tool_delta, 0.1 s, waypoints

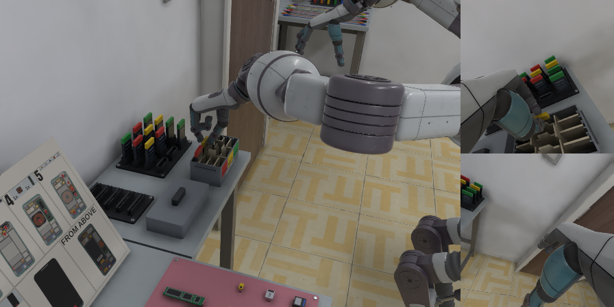R 298 498 1384, 0 100 0, -83 0 55, 119, tips 21 -14 152, 30 130 154, 6 130 155. L -45 643 1104, -11 99 1, 98 11 -16, 0, tips 21 -44 152, 24 -72 155, 9 -56 79. Base. Camera 738, 2 53 85, 100 -4 0

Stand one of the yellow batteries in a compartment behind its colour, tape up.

R500500500 L500500499500500500503t500504500i499497500m500501501 B501501500
